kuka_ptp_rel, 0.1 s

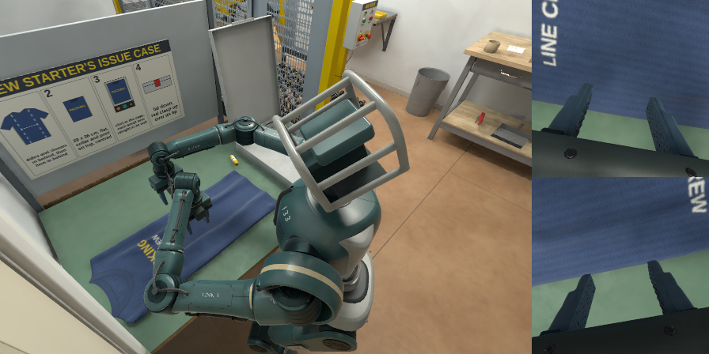R joints 93 13 -95 59 -85 88 -107, 578 -77 116, -1 0 -100, 45 89 -1, 60. L joints 73 14 -70 95 75 -106 49, 432 8 112, 0 0 -100, -46 -89 0, 60. Torso joints 345. Base. Camera 51 479 907, 20 -68 -70, -95 -31 2

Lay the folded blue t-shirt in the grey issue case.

R: PTP_REL {A1 -0.43, A2 0.08, A3 -0.17, A4 0.12, A5 -0.21, A6 -0.45, A7 0.05}
L: PTP_REL {A1 0.68, A2 0.79, A3 -1.90, A4 1.62, A5 0.97, A6 1.53, A7 1.48}
